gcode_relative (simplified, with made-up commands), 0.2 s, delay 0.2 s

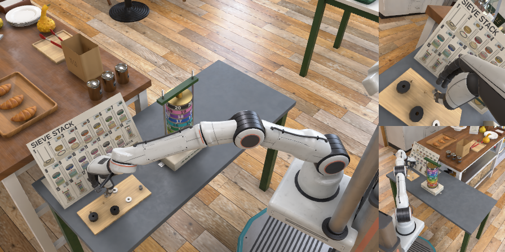R 751 460 68, 0 0 -100, 99 -11 0, 23, tips 21 44 176, 33 89 178, 9 89 178, -14 57 94, -30 55 85. Base. Camera 7 1006 1303, 38 -59 -72, -84 -54 0

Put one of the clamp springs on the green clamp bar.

G91 G1 X0.4 Y0.0 Z-14.9 A0.0 B0.0 C0.0 S21.3
M100 (thumb) 0.3 1.9 -0.4
M100 (index) 0.0 -1.6 0.0
M100 (middle) 0.0 -2.1 0.0
